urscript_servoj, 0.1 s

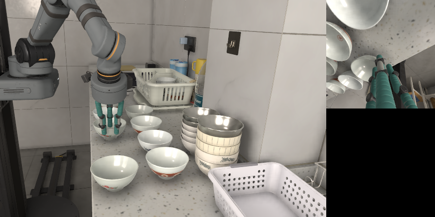R joints 68 -13 39 95 -6 75 -82, 358 -363 63, 3 37 -93, -6 -93 -37, 29. Torso joints 717. Camera 301 -1156 394, 27 91 -31, 96 -27 5
servoj([1.1808, -0.2219, 0.6857, 1.6561, -0.1020, 1.3156, -1.4226])
rq_move(197)
set_torso([0.717])

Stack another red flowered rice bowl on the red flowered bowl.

servoj([1.1789, -0.2236, 0.6890, 1.6799, -0.0834, 1.2784, -1.4151])
rq_move(255)
